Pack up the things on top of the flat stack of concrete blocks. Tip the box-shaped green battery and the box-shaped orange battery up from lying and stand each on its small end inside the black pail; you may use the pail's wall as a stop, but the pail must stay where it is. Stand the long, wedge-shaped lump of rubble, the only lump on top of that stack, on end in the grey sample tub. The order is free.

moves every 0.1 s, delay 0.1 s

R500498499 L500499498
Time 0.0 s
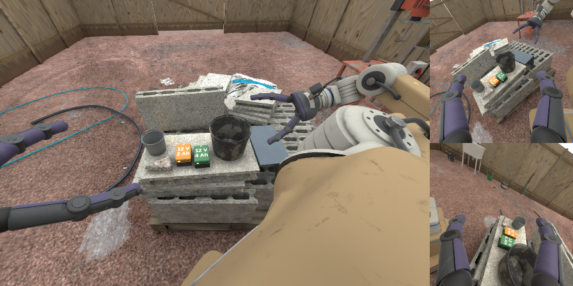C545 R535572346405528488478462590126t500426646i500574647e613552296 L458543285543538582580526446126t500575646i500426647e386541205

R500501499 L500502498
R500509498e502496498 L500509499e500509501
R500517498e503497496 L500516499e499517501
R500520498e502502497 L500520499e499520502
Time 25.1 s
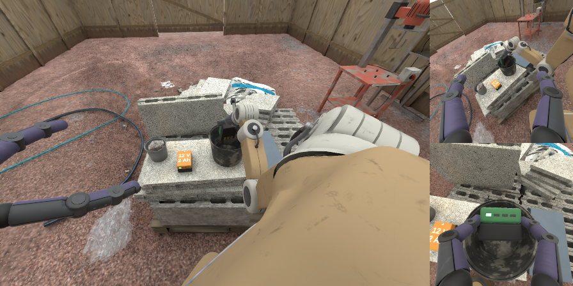C545 R518628407485574566597500522067t500456646i500540646e534609305 L457543286543538582580526446126t500575646i500426647e386540204

R498537508489500497500
R498536507491500498500
R499533505494500499500
R499528503496500499500
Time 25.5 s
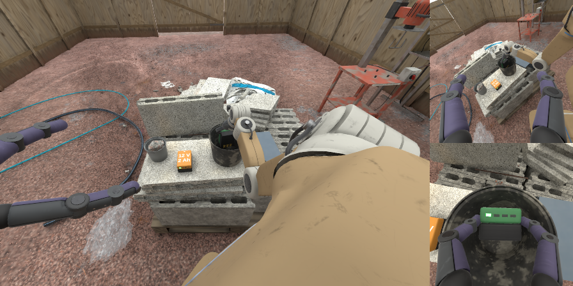C545 R517645411488584553597500522067t500456646i500540646e534606314 L457543286543538582580526446126t500575646i500426647e386539204

R499521501498500499500
R500514499499500500500t500522496i500468492
R500509498t500507500i500489499
R500504498t500499500i500501500
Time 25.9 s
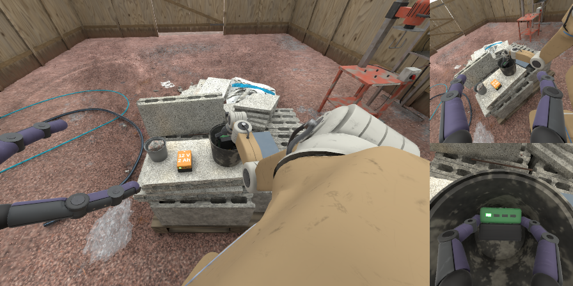C545 R517656413489587549597500522067t500456646i500540646e534605316 L457543286543538582580526446126t500575646i500426647e386539204

Rt500497500i500503500
Rt500495500i500505500
Rt500492500i500509500
Rt500495500
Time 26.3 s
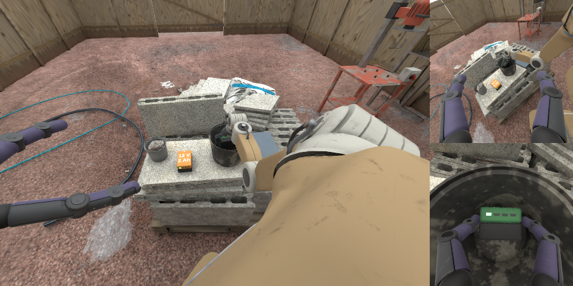C545 R517657413489587549598500522074t500453646i500544646e534604317 L457543286543538582580526446126t500575646i500426647e386540204

R500499499t500498500i500505500
Rt500501500i500501500
hold
R501498499499500499500t500501500
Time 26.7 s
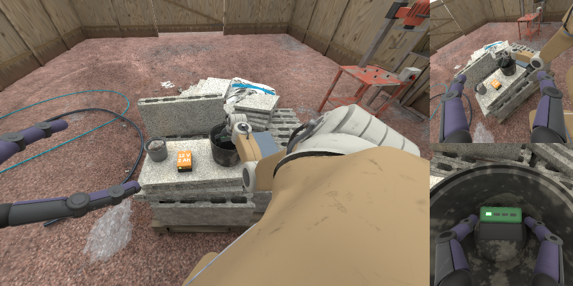C545 R517657413489587549597500522086t500448646i500551647e534604317 L457543286543538582580526446126t500575646i500426647e386540204

R501494499
R500488498500500500500
R500479495501500501500
R500472490503500501500
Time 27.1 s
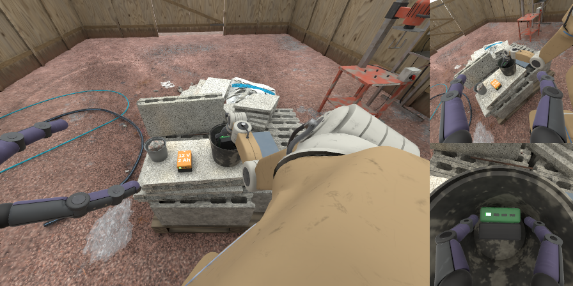C545 R517655413489587548597500522085t500449646i500550647e534604317 L457543286543538582580526446126t500575646i500426647e386540204

R498464483505500501500
R495462476507500501500t500497500i500503500
R487465471508501502500
R477472470508501502500e524508481
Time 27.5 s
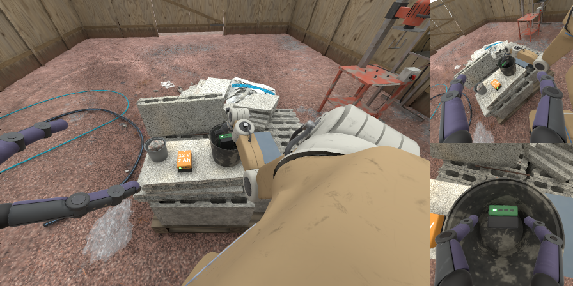C545 R516642407488584554597500522085t500449646i500551647e535608310 L457543286543538582580526446126t500575646i500426647e386540204

R463480473507502502500i500501500e534502498
R453488477505503501500
R446494479504503501500
R446498480504503501500
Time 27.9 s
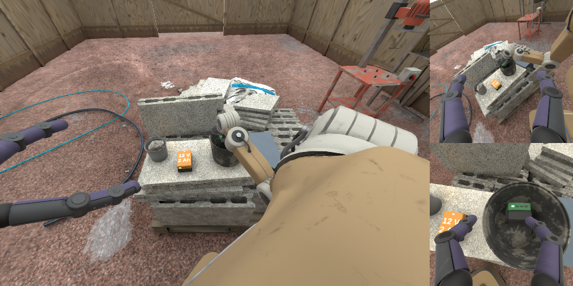C545 R502634397488578562598500519090t500447646i500553647e547609309 L457543286543538582580526446126t500575646i500426647e386540205

R449505478504503501500
R454513477505503501500
R461524475507502502500
R467532473508502502500
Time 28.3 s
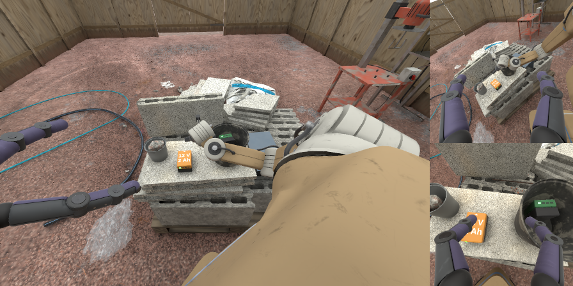C545 R481637389491573567599499514090t500447646i500553647e547600326 L457543286543538582580526446126t500575646i500426647e386540205

R471540470508501501500
R474542470509501501500
R477539472508501501500
R481532477507501501500e467509472
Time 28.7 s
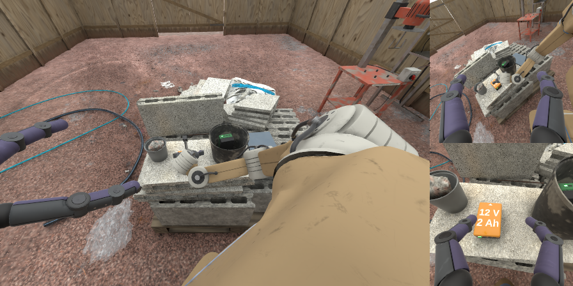C545 R469652379492564576599499511090t500447646i500553647e533600324 L457543286543538582580526446126t500575646i500426647e386539205

R486524482505501501500
R492514488503500501500
R496507493501500500500
hold
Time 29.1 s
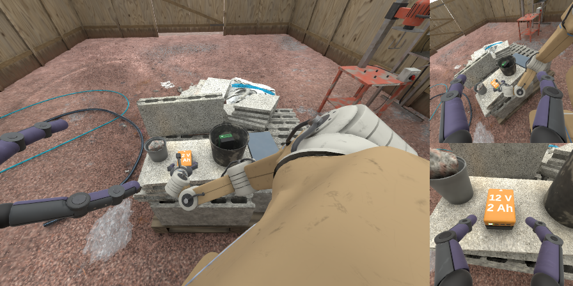C545 R463663372492558581600500510090t500447646i500553647e523603315 L457543286543538582580526446126t500575646i500426647e386539205

R501498500500500500500
hold
R501499500
R501501502
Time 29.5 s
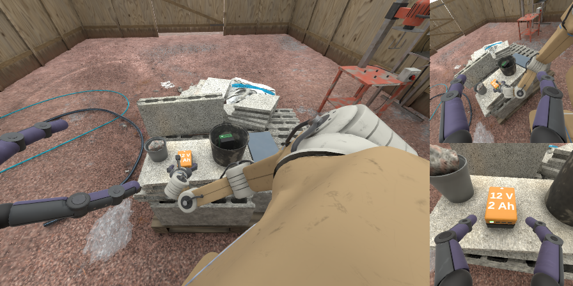C545 R462664371492558581600500510090t500447646i500553647e522603314 L457543286543538582580526446126t500575646i500426647e386540205

R501504505
R500510508501500500500
R499515511t500506500i500495500
R499518512
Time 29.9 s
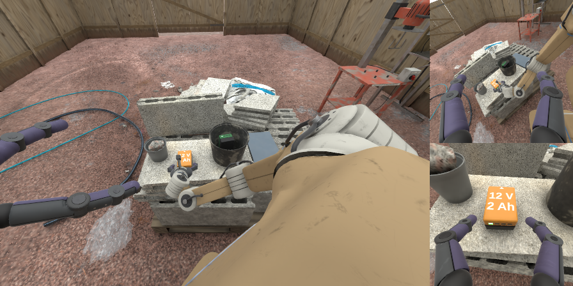C545 R462666374492557582600500510090t500447646i500553647e521603313 L457543286543538582580526446126t500575646i500426647e386540205

R499518512e478496487
R499514509i500495500e478496488
R500509504i500495500e483495492
Rt500501500i500495500e491497497
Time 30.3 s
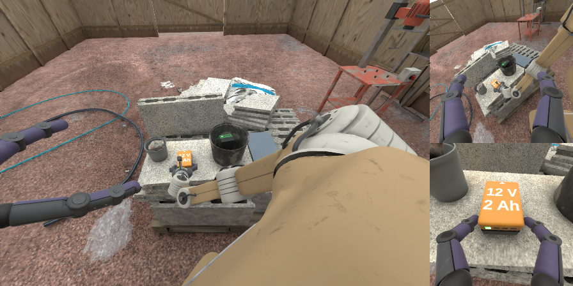C545 R462674379493557582600499509079t500452646i500548647e513602308 L457543286543538582580526446126t500575646i500426647e386539205

R501499500t500502500i500495500
Rt500503500i500495500
Rt500503500i500501500
Rt500504500i500501500
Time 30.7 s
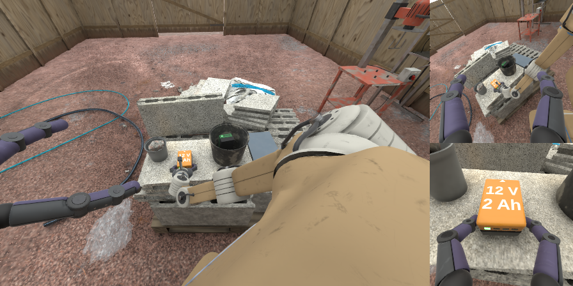C545 R461675379492557582600500510073t500454646i500544647e511602307 L457543286543538582580526446126t500575646i500426647e386539205

Rt500502500i500494500
Rt500510499i500482498
Rt500517498i500471495
Rt500519497i500470494
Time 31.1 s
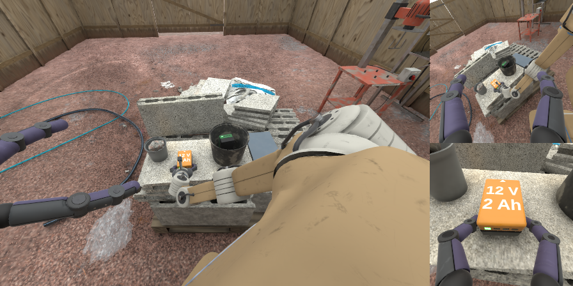C545 R461675379492557582600500510070t500456646i500543647e512602308 L457543286543538582580526446126t500575646i500426647e386539205

Rt500521497i500469494
R501498499499501501500t500521497
R501496499
R501491499500499500500i500469493e505503499
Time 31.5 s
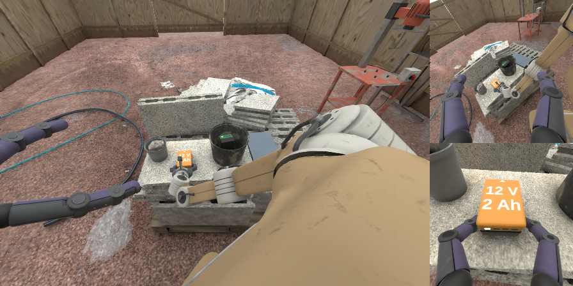C545 R461675379492558581600500509069t500457646i500542647e512602308 L457543286543538582580526446126t500575646i500426647e386540205

R501482500
R501472500500498501500
R503463500500495501500
R505454500499492500500
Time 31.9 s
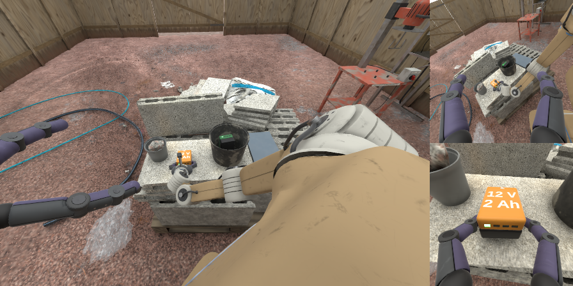C545 R462668379490558581599500512068t500457646i500541646e518604309 L457543286543538582580526446126t500575646i500426647e386539205

R507449501498490499500e542497528
R509446502496487499500e545492531
R512444503495484499500e549490527
R513445503494483499500e547494512
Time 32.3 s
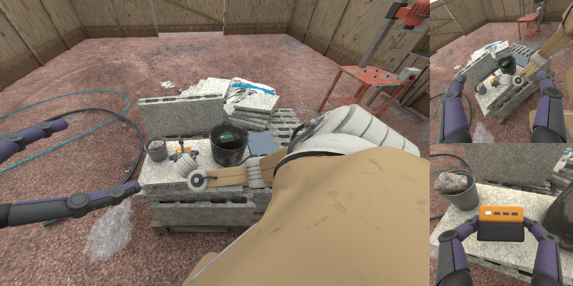C545 R465648379478563575596500528068t500457646i500541646e536603319 L457543286544538582580526446126t500575646i500426647e386539204

R516446504495484498500e537503492
R520448506496487498500e517514471
R527454509496491498500e490523455
R535459512497496498500e465522451
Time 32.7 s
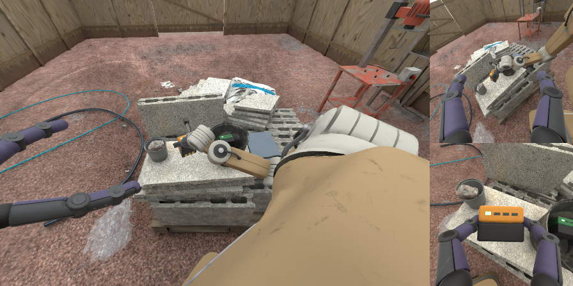C545 R471628381465569564588501547068t500457646i500541646e550604317 L457543286544538582580526446126t500575646i500426647e386540204

R543464514497500498500e449513459
R545467513497502498500e446502475 L500498498
R546473512497504498500e458495494
R547481511497507498500e478494506
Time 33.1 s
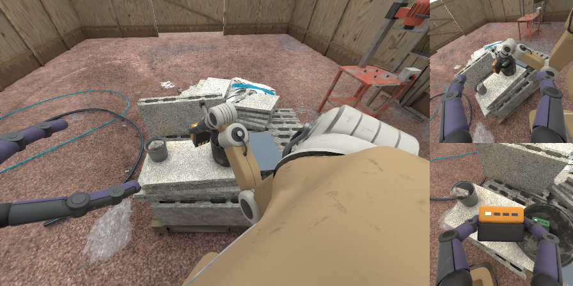C545 R488615386467573560588501548068t500457646i500541646e531610299 L457543286543538582580526446126t500575646i500426647e386540205

R548487510497510499500e495496510
R549495509497513499500e509500510
R547502507497513498500e517503508
R544505506497513498500e519503506
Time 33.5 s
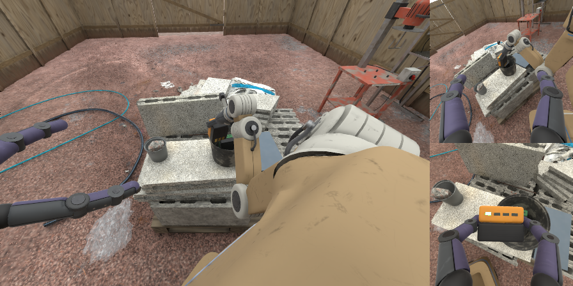C545 R508613389476577560593501536068t500457646i500541646e525609300 L457543286543538582580526446126t500575646i500426647e386539204

R536504504498511499500e517502505
R526502503499508500500
R516500501499505500500
R507498500
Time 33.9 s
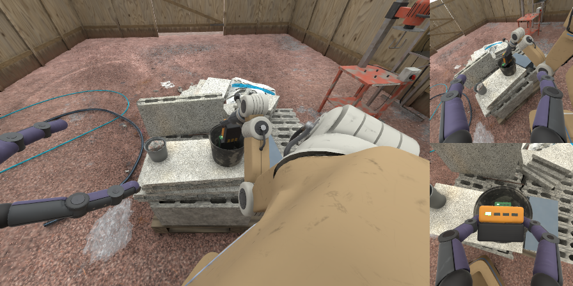C545 R521615391485579560597501524068t500457646i500541646e530610302 L457543286543538582580526446126t500575646i500426647e386540204

R503498499500501499500
hold
hold
R499500498
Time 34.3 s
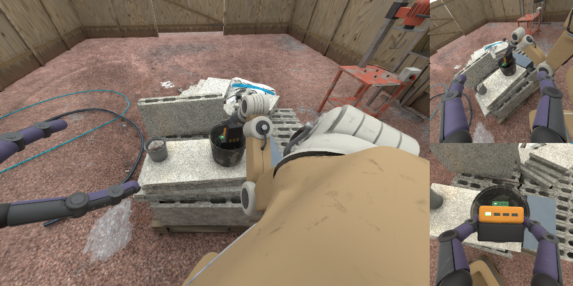C545 R522616391486579560598500522068t500457646i500541646e531610302 L457543286543538582580526446126t500575646i500426647e386540204

R499505497499500500500
R499514497498500499500
R500522498496500499500
R501529499495500499500
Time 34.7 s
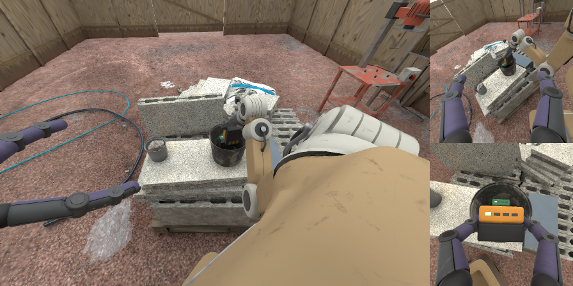C545 R522620391487580558598500522068t500457646i500541646e533610301 L457543286543538582580526446126t500575646i500426647e386540204

R500533500494500499500
R500534502494500498500
R499533504494500498500
R499531504493500499500
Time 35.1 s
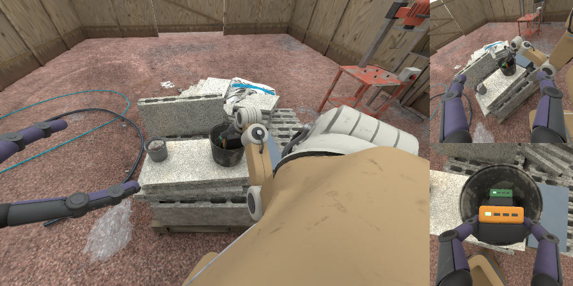C545 R522635392489585551598500522068t500457646i500541646e536611300 L457543286543538582580526446126t500575646i500426647e386540204

R499530504493500499500
R499528505494499499500
R499527506494500498500
R498524504495500499500
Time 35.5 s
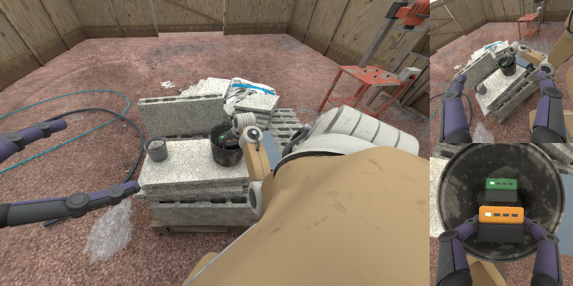C545 R521649394490590542597500522068t500457646i500541646e537610303 L457543286543538582580526446126t500575646i500426647e386539204

R499520503496500499500
R499515501
R500511500t500516498i500477496
R500507498500500500500t500505500i500492500
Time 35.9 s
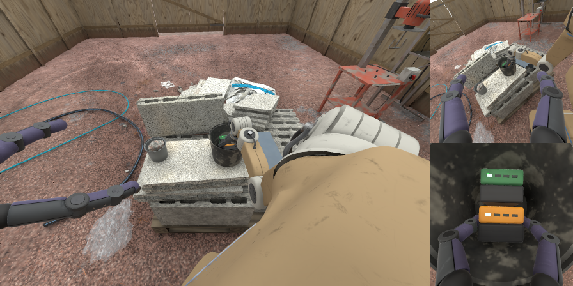C545 R521658396491592538598500522068t500457646i500541646e538609307 L457543286543538582580526446126t500575646i500426647e386539204

R501503498t500499500i500501500
Rt500497500i500503500
Rt500495500i500505500
R500499499t500493500i500508500
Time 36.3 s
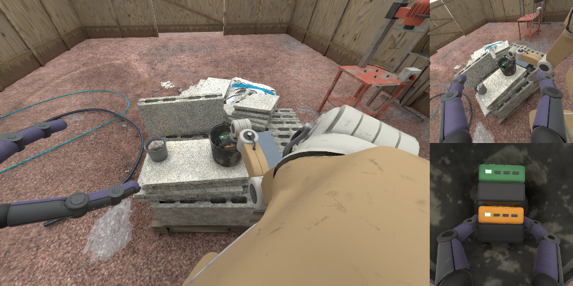C545 R521660396491592538598500522073t500454646i500544647e538609307 L457543286543538582580526446126t500575646i500426647e386540204

Ri500506500
Rt500498500
hold
R500495498
R500491498
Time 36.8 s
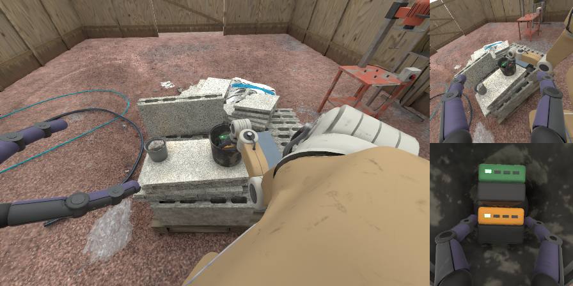C545 R521660396491592538598500522085t500449646i500550647e538609307 L457543286543538582580526446126t500575646i500426647e386540204

R500482498
R500472499502500500500
R501460499506500501500t500499500i500501500
R501453496510500502500
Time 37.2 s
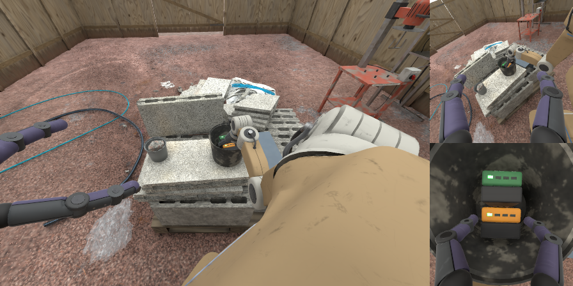C545 R521653396491592539598500522084t500449646i500550647e537609307 L457543286543538582580526446126t500575646i500426647e386540204

R502447489513500503500
R504446482516500504500
R505450477517500504500
R506455475517500504500e479503463
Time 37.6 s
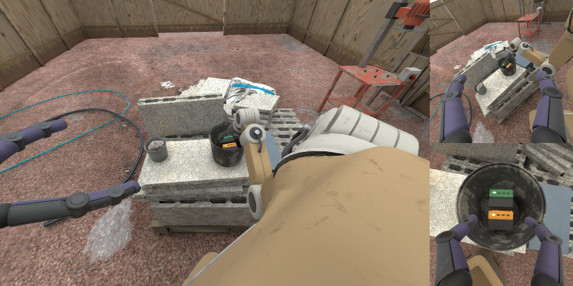C545 R522633393488583554597500522086t500448646i500550647e536611299 L457543286543538582580526446126t500575646i500426647e386540204

R506465477514500503500e473499468
R505476482509500502500e476497477
R504485490505500501500e487498487
R503494495e496499495
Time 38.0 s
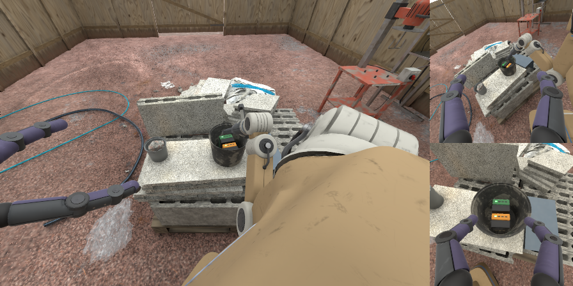C545 R523618384484571569597500522086t500448646i500551647e526611286 L457543286543538582580526446126t500575646i500426647e386540205

Re502501499
L501499499
hold
hold
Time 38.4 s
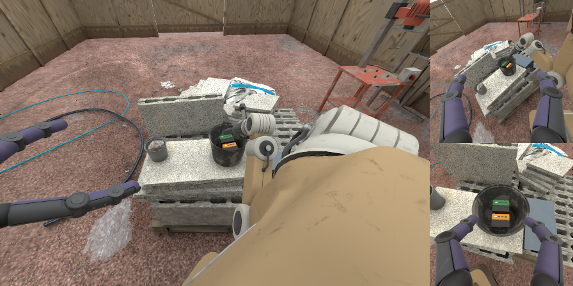C545 R524617383484570570597500522086t500448646i500551647e524611285 L457543286543538582580526446126t500575646i500426647e386540205

hold
hold
hold
hold
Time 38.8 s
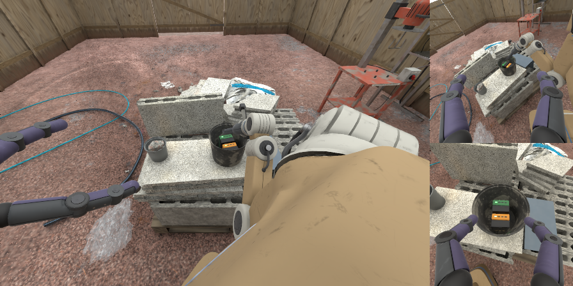C545 R524617383484570570597500522086t500448646i500551647e525611285 L457543286543538582580526446126t500575646i500426647e386540205

hold
hold
hold
